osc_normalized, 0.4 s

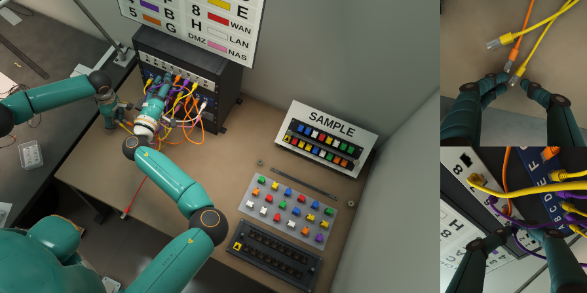R 671 13 292, 98 19 2, -8 53 -84, 13, tips 0 -8 145, 12 10 144, -12 33 147. L 585 203 17, -1 1 -100, -96 -27 1, 21, tips 0 20 145, 12 -17 146, -12 -19 146. Base. Camera 160 -395 1171, 40 17 -90, 46 -89 3

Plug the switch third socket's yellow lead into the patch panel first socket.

[0.000, 0.002, 0.004, 0.003, -0.001, -0.004, 1.00, 0.000, 0.000, 0.000, 0.000, 0.000, 0.000, 0.000, 0.000, 0.000, 0.000, 0.000, 0.000, 0.000, 0.000, 0.000, 0.66, 0.000, -0.007, 0.002, 0.000, -0.007, 0.004, 0.000, 0.007, -0.003, 0.000, 0.000, 0.000]
